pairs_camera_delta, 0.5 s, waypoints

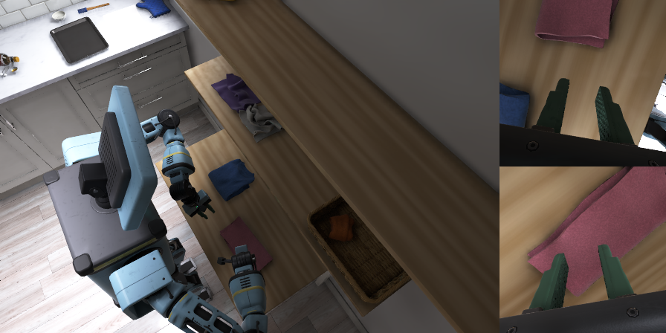R -20 380 1334, 2 20 98, -22 -96 20, 34. L -181 207 1425, 43 54 72, -76 65 -3, 31. Base. Camera 2236, -1 -50 -87

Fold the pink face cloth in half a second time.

R: position x=-80 y=-113 z=+109 rotation rx=-23.4 ry=-7.3 rz=-23.4 grip=+6 | L: position x=-48 y=-97 z=+22 rotation rx=-14.5 ry=-4.1 rz=+9.2 | base forward=+0 left=+0 turn_left=+0.0
